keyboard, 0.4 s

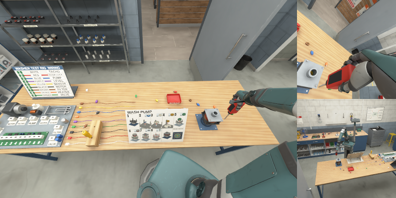R 523 571 345, 20 98 -8, 36 0 93, 37, tips 6 20 126, 26 67 124, 7 76 124. Base. Head 35 56. Camera 915, 0 83 56, 100 0 0

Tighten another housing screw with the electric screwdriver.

> a31 r15 s5 i3 e3 j3 x15
